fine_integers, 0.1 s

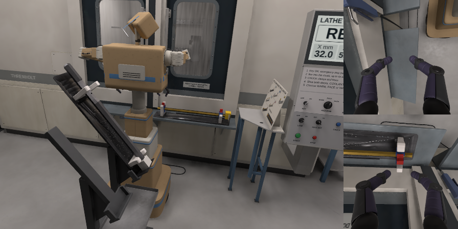R 387 -96 880, 31 3 -95, -3 100 3, 45, tips 0 -31 145, 0 31 147. L 354 302 895, 30 -18 -94, -95 0 -31, 39, tips 0 28 146, 0 -27 147. Base. Camera -1502 -556 1525, 90 17 -40, 21 -98 4
38731,-9598,87983,-305,28221,434,4522,0,-3078,14545,0,3104,14655,35379,30250,89509,-20931,21508,-5227,3854,0,2790,14551,0,-2724,14680,0,0,0

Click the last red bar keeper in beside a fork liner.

36235,-9649,91517,-286,28298,337,4560,0,-3034,14541,0,3172,14588,35382,30246,89515,-20924,21507,-5222,3879,0,2790,14556,0,-2707,14682,1,-2,-1
